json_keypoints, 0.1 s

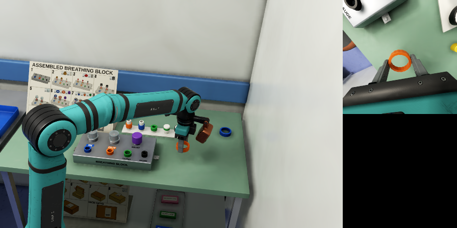R 395 -537 895, 0 0 -100, 88 -47 0, 55. Base. Camera -713 -251 1845, 80 -17 -57, -16 -98 5
{"arm": {"points": [395.1, -536.8, 1015.3, 361.9, -519.3, 895.3, 428.1, -554.7, 895.3]}, "base": [0.0, 0.0, 0.000]}

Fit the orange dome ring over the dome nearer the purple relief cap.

{"arm": {"points": [422.1, -469.8, 1028.0, 387.7, -463.5, 908.1, 456.2, -476.4, 908.0]}, "base": [0.0, -0.1, 0.000]}
